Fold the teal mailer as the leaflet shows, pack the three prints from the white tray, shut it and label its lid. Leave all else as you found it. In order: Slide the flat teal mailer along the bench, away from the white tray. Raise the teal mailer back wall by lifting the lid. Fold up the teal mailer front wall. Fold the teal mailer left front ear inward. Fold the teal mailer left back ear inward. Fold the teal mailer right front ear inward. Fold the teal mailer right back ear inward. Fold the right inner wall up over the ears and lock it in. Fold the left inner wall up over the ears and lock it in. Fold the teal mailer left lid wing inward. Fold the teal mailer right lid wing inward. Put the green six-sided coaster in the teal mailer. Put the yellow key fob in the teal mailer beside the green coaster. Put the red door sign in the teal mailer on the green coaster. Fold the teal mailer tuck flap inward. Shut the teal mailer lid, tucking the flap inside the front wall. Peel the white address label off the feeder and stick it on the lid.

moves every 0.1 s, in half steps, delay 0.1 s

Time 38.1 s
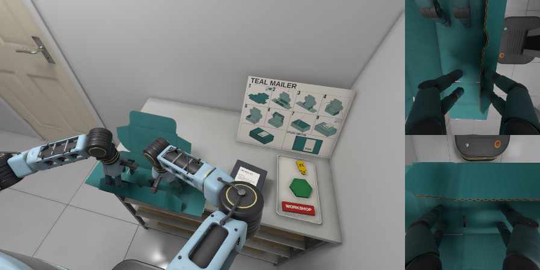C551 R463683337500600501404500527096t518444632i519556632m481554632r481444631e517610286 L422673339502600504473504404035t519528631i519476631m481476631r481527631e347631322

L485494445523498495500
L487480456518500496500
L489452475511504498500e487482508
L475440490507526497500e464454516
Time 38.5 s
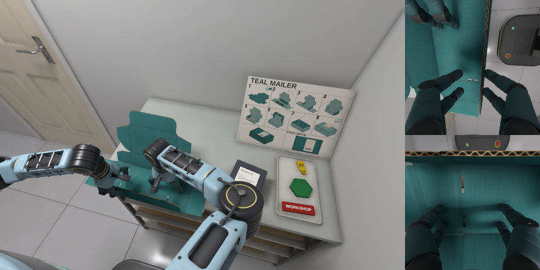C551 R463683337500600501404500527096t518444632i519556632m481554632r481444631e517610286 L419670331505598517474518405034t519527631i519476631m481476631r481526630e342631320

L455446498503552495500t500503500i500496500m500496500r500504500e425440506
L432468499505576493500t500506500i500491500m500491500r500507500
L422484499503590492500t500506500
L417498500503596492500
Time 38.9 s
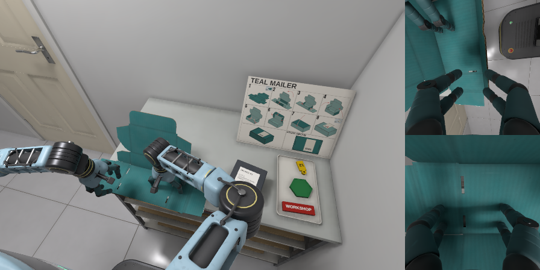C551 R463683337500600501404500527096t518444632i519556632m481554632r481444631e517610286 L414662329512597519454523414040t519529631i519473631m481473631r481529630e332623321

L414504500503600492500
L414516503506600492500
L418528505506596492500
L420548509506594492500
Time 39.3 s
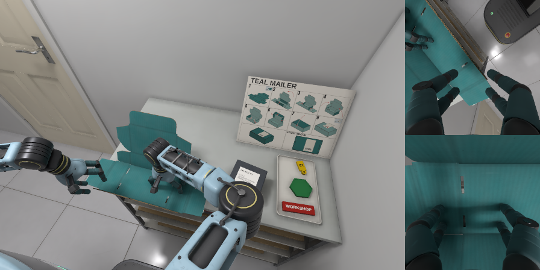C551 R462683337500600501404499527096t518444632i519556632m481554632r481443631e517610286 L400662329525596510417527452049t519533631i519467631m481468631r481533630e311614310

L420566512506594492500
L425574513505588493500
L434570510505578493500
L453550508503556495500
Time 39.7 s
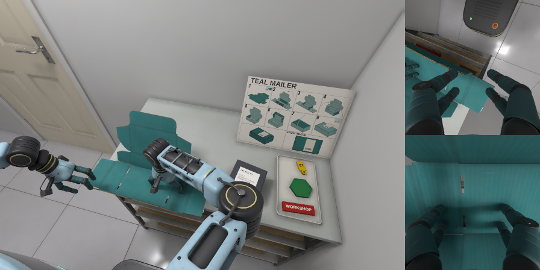C551 R462683337500600501404499527096t518444632i519556632m481554632r481443631e517610286 L387671331533595498405533501049t519533631i519467631m481468631r481533630e301607299

L473528503
hold
hold
hold
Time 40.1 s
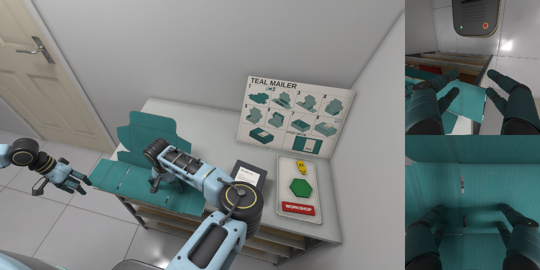C551 R462683337500600501404499527096t518444631i519556632m481554632r481443631e517610285 L381678331534594491409535524049t519533631i519467631m481468631r481533630e300606297

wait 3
L503498500
hold
hold
L503500500
hold
hold
L503500500
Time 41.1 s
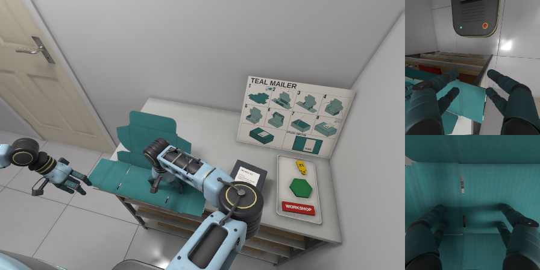C551 R462683337500600501404499527096t518444631i519556632m481554632r481443631e517610286 L381677331533594491409534524049t519533631i519467631m481468631r481533630e300606297

L506502502500502500500
L514506508500504500500
L522510513500506500500
L531510508
L536506498
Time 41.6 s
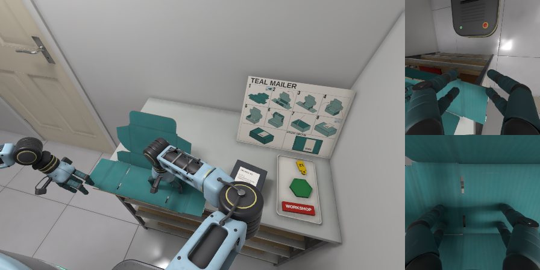C551 R462683337500600501404499527096t518444631i519556632m481554632r481443631e517610286 L383679333533594490410535526049t519533631i519467631m481468631r481533630e301608299

L539502491
L538500498
L535500523
L532500548
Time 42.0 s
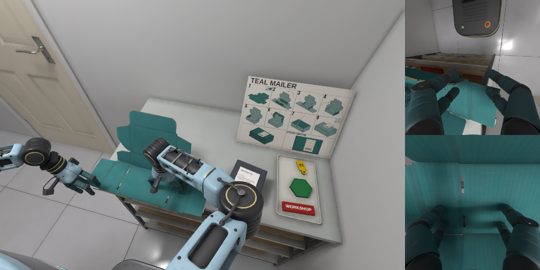C551 R462683337500600501404499527096t518444631i519556632m481554632r481443631e517610286 L389679332533594490410535527049t519533631i519467631m481468631r481533630e304612302

L528498554
L527498548
L530500541
L536500535
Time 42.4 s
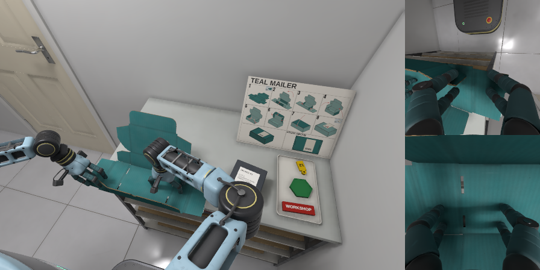C551 R462683337500600501404499527096t518444631i519556632m481554632r481443631e517610285 L393679340533594490410535527049t519533631i519468631m481468631r481533630e310616307

L542500530
L548500522i500499501r500500501
L551500514
L554500507500500503500
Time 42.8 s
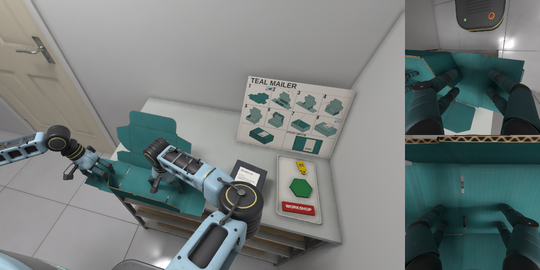C551 R462683337500600501404499527096t518444631i519556632m481554632r481443631e517610285 L400679345533594490410535527048t519533631i519468631m481468631r481533631e316619312

L553502498503500510500
L550502491504500515500
L548504485508500523500i500498500
L544504480509498529500
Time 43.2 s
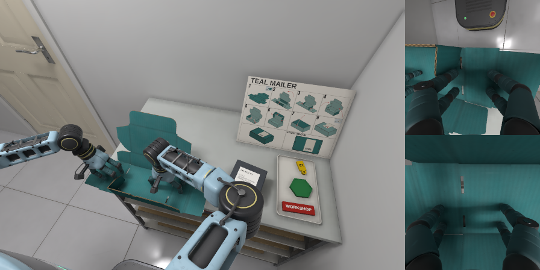C551 R462683337500600501404499527096t518444631i519556632m481554632r481443631e517610285 L408679345528596491408530527049t519533631i519468632m481468631r481533631e323622316

L538506473510498531500
L535504468510500531500
L528504464509500529500
L521504463508500523500
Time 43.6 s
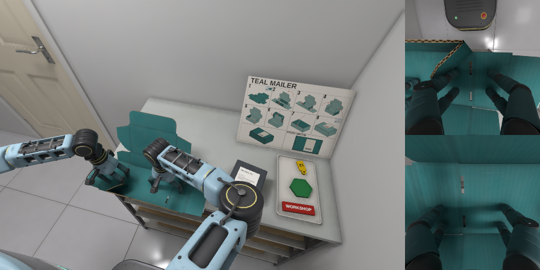C551 R462683337500600501404499527096t518444632i519556632m481554632r481443631e517610286 L414680341511599496405512528049t519533631i519467631m481468631r481533631e333624321

L514502473
hold
L502500494
Li500498499
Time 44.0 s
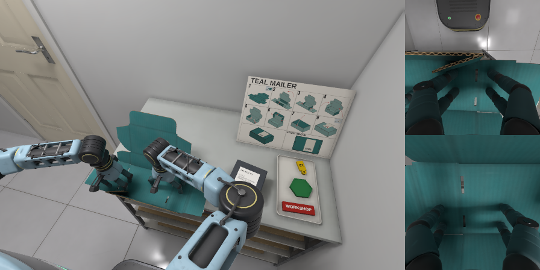C551 R462683337500600501404499527096t518444632i519556632m481554632r481443631e517610286 L416681337504600499404504528049t519533631i519467631m481468631r481533631e339625323

hold
hold
Li500499500
hold
L500502500
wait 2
Li500500501
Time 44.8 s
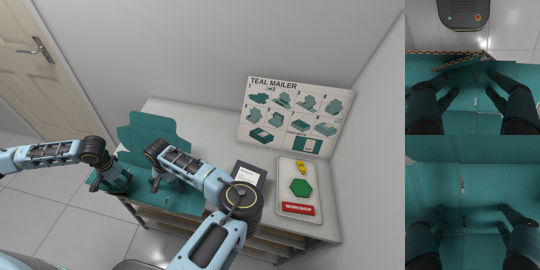C551 R462683337500600501404499527096t518444632i519556632m481554632r481443631e517610286 L416681337504600499404504528050t519533631i519466631m481468631r481533631e339625323

hold
Li500501501
hold
Li500501500
hold
L497500508496500495500
L490496532491500474500
L477492560487500456500
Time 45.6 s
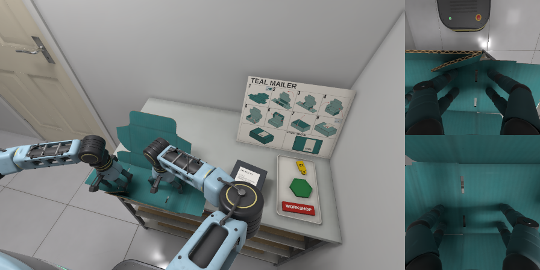C551 R462683337500600501404500527096t518444632i519556632m481554632r481443631e517610286 L416681337505600498404506528049t519533631i519467631m481468631r481533631e339625323

L458488580486500451500
L440488588488500457500
L425488584494500474500
L417490576
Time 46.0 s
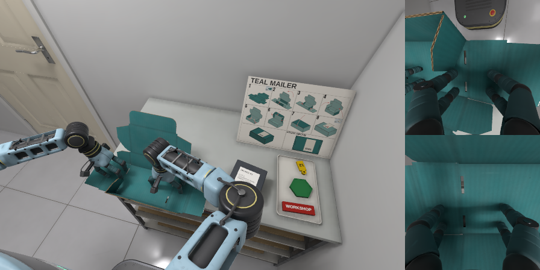C551 R462683337500600501404499527096t518444632i519556632m481554632r481443632e517610285 L409679349530595490409531527049t519533631i519467631m481468631r481533631e328623318

L409490566
L413490564
L439492572
L472496581e527490524
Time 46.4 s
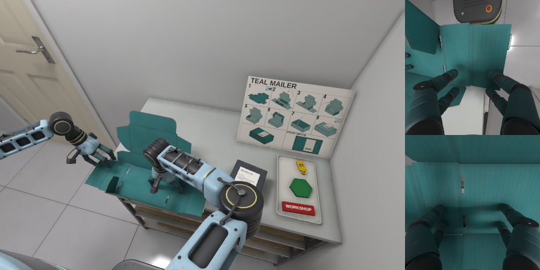C551 R462683337500600501404500527096t518444632i519556632m481554632r481443632e517610285 L395677361533594490410535527049t519533631i519467631m481468631r481533631e321620315

L498498582
L516502570
L531506539
L542510513
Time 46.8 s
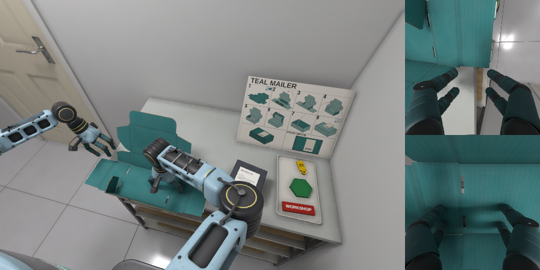C551 R462683337500600501404499527097t518444632i519556632m481554632r481443632e517610285 L393677373533594489410535527049t519533631i519467631m481468631r481533631e326619320

L549512493
L544510480
L523508457
L502504438
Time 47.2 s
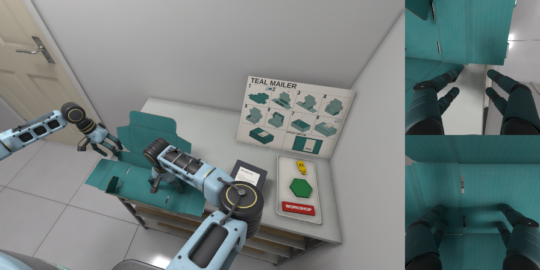C551 R462683337500600501404499527097t518444632i519556632m481554632r481443631e517610285 L401679373533594490410534527049t519533631i519467631m481468631r481533631e331621322

L490502434
L491500437
L500502441
L510500444
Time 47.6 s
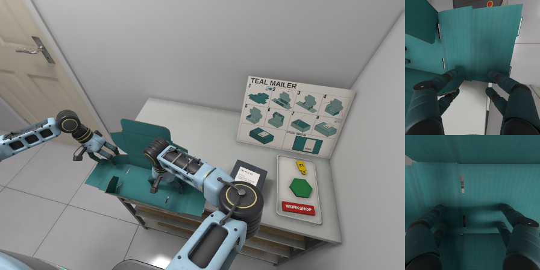C551 R462683337500600501404499527097t518444631i519556632m481554632r481443631e517610285 L399679362533594491410534526049t519533631i519467631m481468631r481533631e325621318

L519500445
L527500451m500498501
L534500458
L541500466499500502500
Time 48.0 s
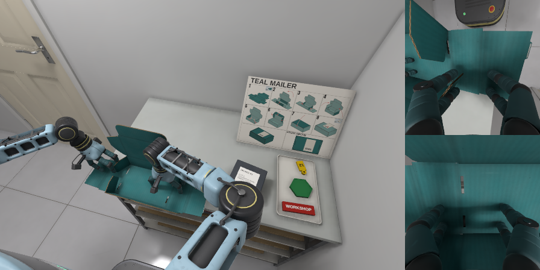C551 R462683337500600501404499527097t518444631i519556632m481554632r481443631e517610285 L402679354533594490410534526049t519533631i519467631m481468631r481533631e322621316

L546502474503500507500
L547502479504500515500
L546504486507502522500
L547506492508502527500
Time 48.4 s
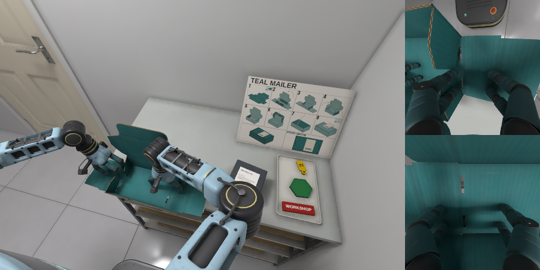C551 R462683337500600501404499527097t518444631i519556632m481554632r481443631e517610285 L409679350528596492408530527049t519533631i519467631m481467632r481533631e326623317

L549504500510500531500e578498538
L547504509510500531500m500498499
L544504517509500529500
L538504519508500523500
